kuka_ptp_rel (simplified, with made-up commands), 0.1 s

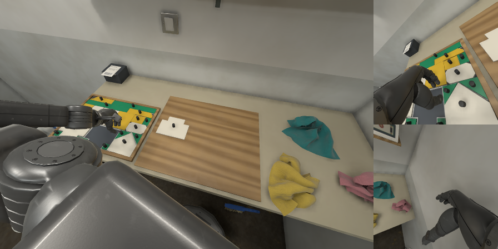R joints 159 58 -103 75 -95 115 -145, 347 -463 623, 0 0 -100, 87 -50 0, 96, tips 15 -12 123, 21 106 124, 4 106 125, -13 107 122, -28 104 102. L joints 58 117 -102 129 20 -37 91, 208 532 68, -1 2 -100, -82 -58 -1, 26, tips 15 -26 125, 23 -67 125, 7 -68 126, -10 -41 66, -21 -40 59. Torso joints 366. Base. Head 33 52. Camera 53 41 601, 51 34 -79, 55 -84 0

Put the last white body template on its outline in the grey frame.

L: PTP_REL {A1 -3.30, A2 -2.21, A3 4.22, A4 -0.51, A5 2.74, A6 3.06, A7 -6.38}
L: GRIP(26.7)
